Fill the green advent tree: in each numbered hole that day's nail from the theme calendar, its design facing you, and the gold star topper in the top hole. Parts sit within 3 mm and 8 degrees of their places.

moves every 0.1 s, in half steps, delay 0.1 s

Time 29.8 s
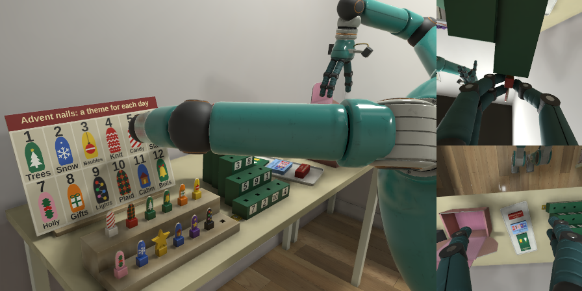C519 R592537504499600500429499429126t500425646i512574647m488574647e663494528 L498558491572500570431510571007t500513645i512487647m488489646e491538387

L500502500t500502500i500498500m500498500
Lt500502500i500497500m500497500
Lt500503500i500496500m500495500
L501498502498500501500t500505500i500495500m500493500
L503492501488496502500
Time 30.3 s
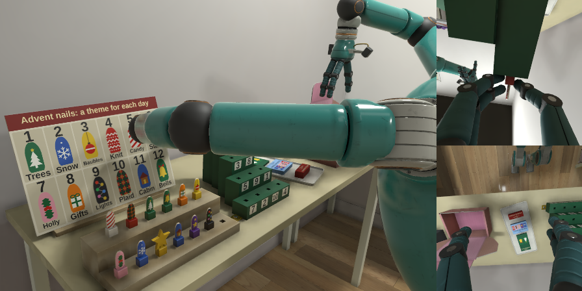C519 R592537504499600500429499429126t500425646i512574647m488574647e663494528 L498559491572500570431511571014t500516646i512484647m488486646e492539387

L502482499475492507500
L501478497470490511500
L499476498470490511500
L500478500469490509500
L500478500467488510500
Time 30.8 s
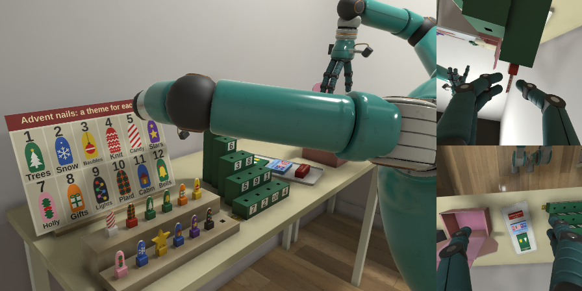C519 R593537504499600500429499429126t500425646i512574647m488574647e663494528 L498554491565522572424521562022t500520646i512481647m488481647e491527383

L500478500468488512500
L502478499470490511500
L500478500469490509500
L501476502467490510500e520438514
L503478503467490510500
